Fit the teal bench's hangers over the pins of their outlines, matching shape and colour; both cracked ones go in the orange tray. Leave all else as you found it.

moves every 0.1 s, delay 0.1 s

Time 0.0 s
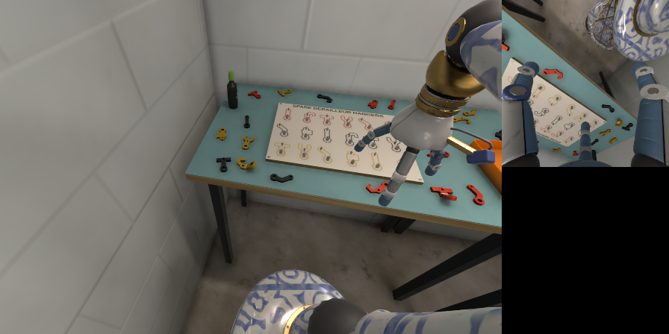C548 R573586327500600500400500499142t500418647i571541647m429541647e554533249

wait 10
R498500502t500506500i495497500m505497500
R496500504t500512500i490494500m510494500
R492500507500499500500i490494500m510494500
R489500509t500509499i491495499m509495499
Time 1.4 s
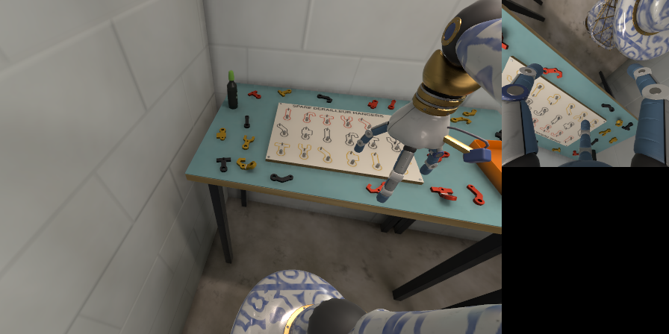C548 R572586328500600500400500499131t500427647i564537647m436537647e554533249

R485500513500498500500t500506500i491495500m509495500
R481500516t500506500i490495500m510495500
R476500520500498500500t500506500i490494500m510494500
R474500521500497500500t500507500i490494500m510494500
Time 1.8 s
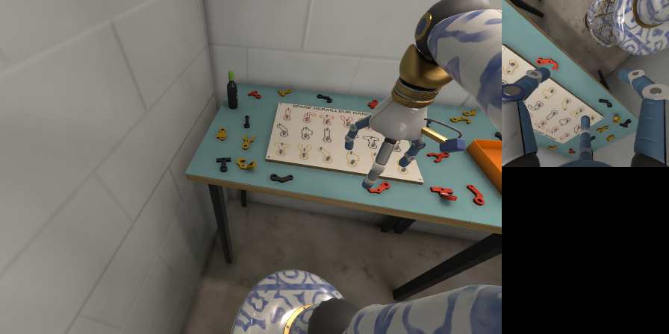C548 R565586334500600499400500497109t500435647i553531647m447531647e551532254

R473500523500497500500t500507500i490494500m510494500
R473500523501497500500t500508500i490494500m510494500
R472500524t500508500i490494496m510494496
R472500523500498501500t500509500i490494492m510494492
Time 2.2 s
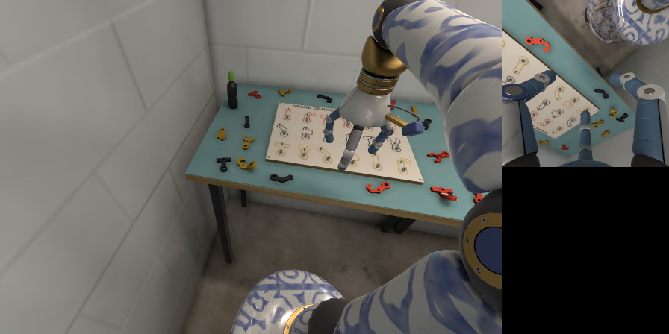C548 R554586343500600500400500492085t500444647i541524647m459524647e546531262

R472500524500497501500t500509500i490494489m510494489
R473500523501497500500t500509499i490494489m510494489
R473500523501497500500t500511494i490494493m510494493
R473500523500497501500t500512489i491495496m509495496
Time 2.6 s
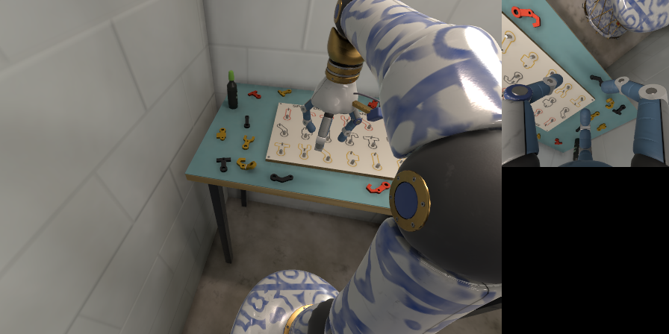C548 R542586353500600500401500489057t500455646i528516635m472516635e538531272

R472500524500497501500t500512488i493496499m507496499
R472501523t500511491
R472501523501498500500t500509496
R473500523501497500500t500507499
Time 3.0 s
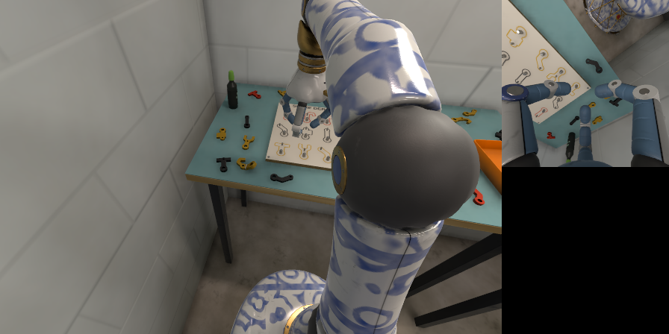C548 R530586363500600499401500485035t500470633i520512633m480512633e530533282

R473500523500497500500t500505500
R473500523500497501500t500495501i497498498m503498498
R473501524501497501500t500503500i499500500m501500500
R473501523501497501500t500503499e482516525
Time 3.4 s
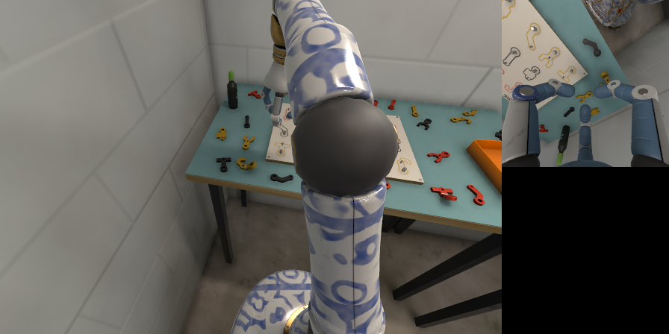C548 R519586373500600499402500481031t500473634i519511632m481511632e523538292

R473504523500497500500i501501501m499501501e482518526
R473508522
R475513521501498500500
R477518520501498501500
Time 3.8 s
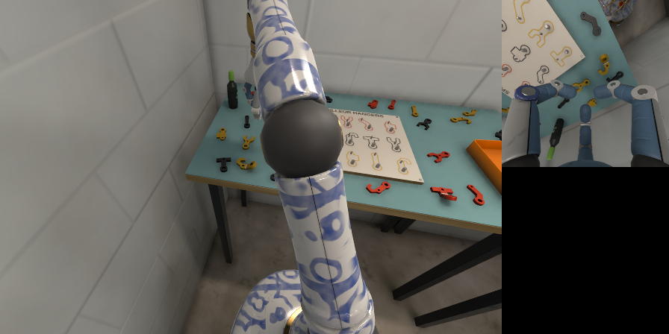C548 R507588382500600499403500478029t500477632i519511633m481511633e516545303

R480523517500498501500
R484528515500498501500
R487531511
R490532508501499500500
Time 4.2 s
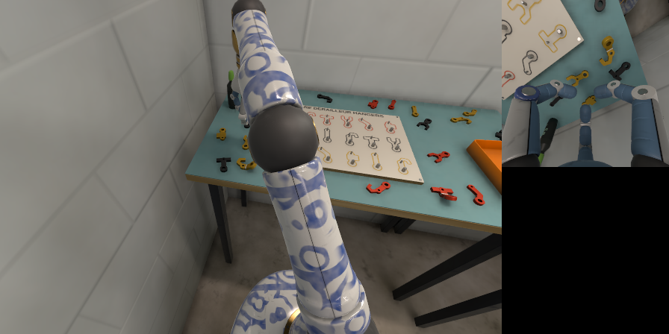C548 R500599389500600499403500474029t500477632i519511633m481511633e512552311

R492533506
R494533505
R496531503
R498529502e493504500
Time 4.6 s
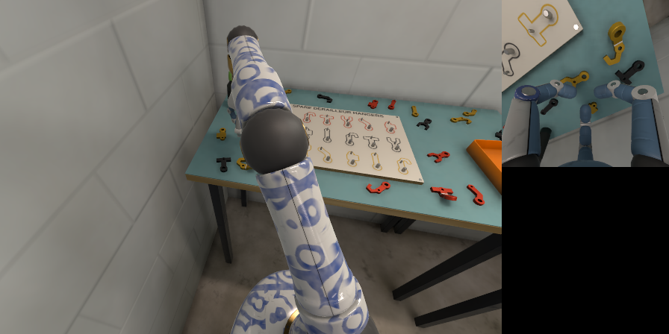C548 R496613392500600500404500474029t500477632i519511633m481511633e509554312

R499524501e493503500
R500519501
R500513500
R500509500
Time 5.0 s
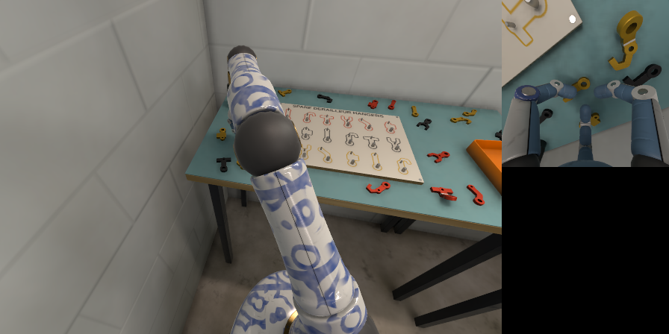C548 R496622392500600500404500474029t500477632i519511633m481511633e507555312

R500505500
R501503500
hold
hold
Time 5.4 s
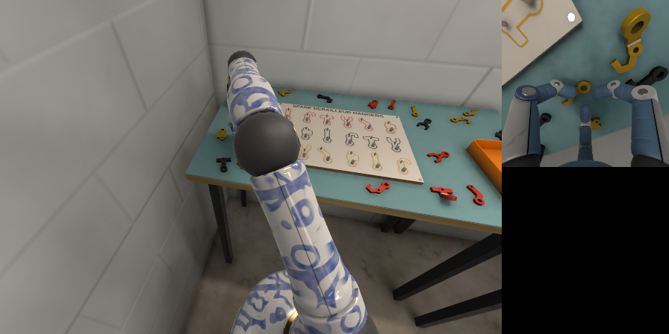C548 R496625392500600500404500474029t500477632i519511633m481511633e506555312

hold
R501502500
R503505500
R503508500
R502510500
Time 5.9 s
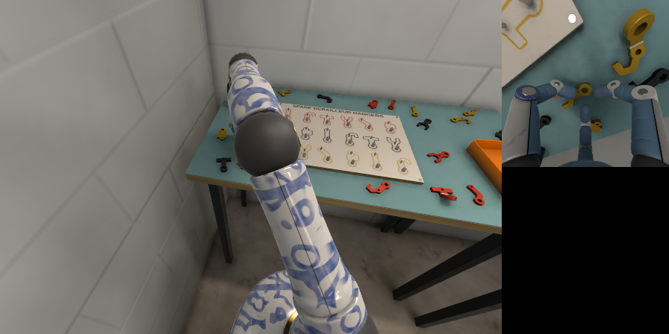C548 R497626392500600500404500474029t500477632i519511633m481511633e507555312

R501511500
R501511500
R500509500
R500506500
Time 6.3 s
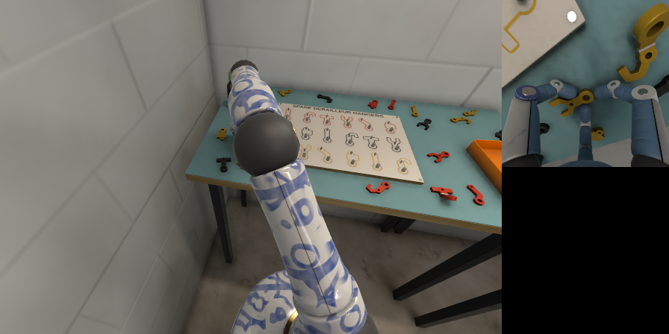C548 R497631392500600500404500474029t500477632i519511633m481511633e506556313

R500504500
hold
hold
Rt500504501i496498501m504498501
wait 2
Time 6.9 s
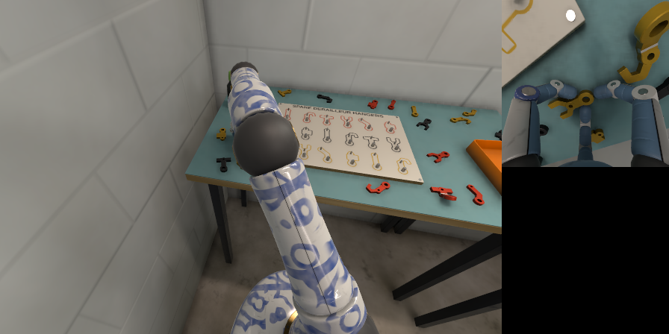C548 R497631393500600500404500474028t500478632i519511632m481511632e506556313

Rt500503500i496498500m504498500
Rt500503500i496498500m504497500
Rt500500499i498499499m502499499
Rt500504497i493496495m507496495
Rt500508494i488493491m512493491
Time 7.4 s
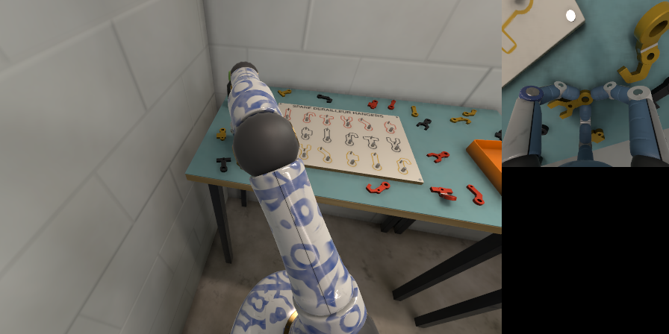C548 R497631393500600500404500474019t500482632i515509632m485509632e506556313

R500498500t500509495i487493491m513493491
R500490500
R506479499i489493493
R516469495
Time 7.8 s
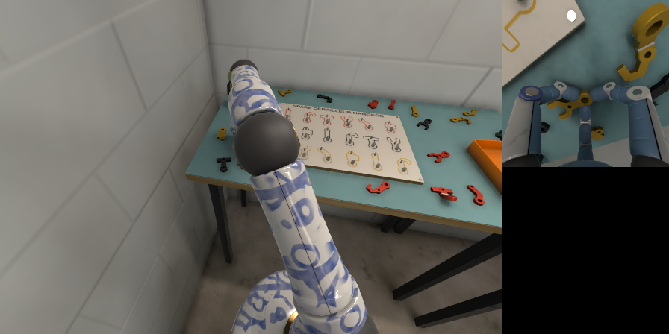C548 R497629392500600500404500474018t500483631i514508631m485508631e507556313

R532467491500499500500
R549475486e519481485
R560485483499498500500
R564494482
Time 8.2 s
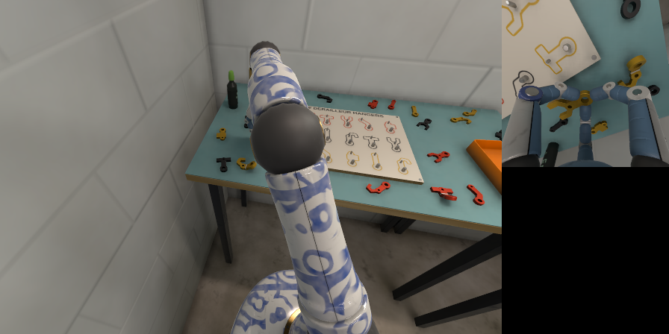C548 R513617388500600500404500473017t500483631i514508631m486508631e513549308

R563501482500498500500
R560506483
R548510486500499499500
R530513491
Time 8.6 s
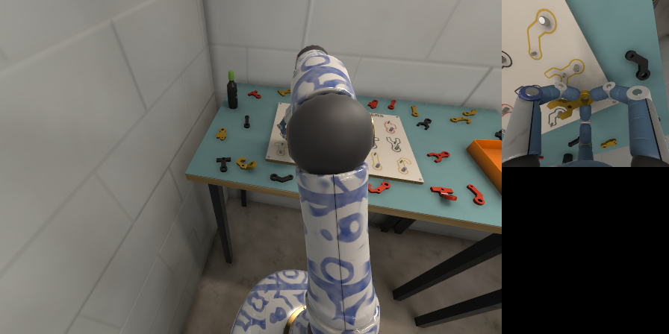C548 R538618381499600500405499470017t500483631i514508631m486508631e523542302

R515512495499499499500e500500502
R506508499t500505497i492496495m508495495e497502503
R501504500
R500502500
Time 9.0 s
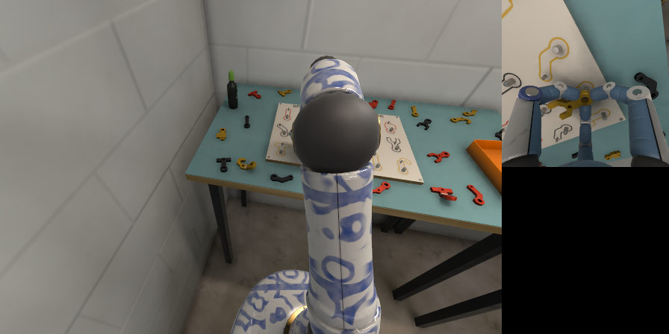C548 R544623379499600499405499469018t500482631i514508631m486508631e525542302

hold
hold
hold
R499501499
R499502499
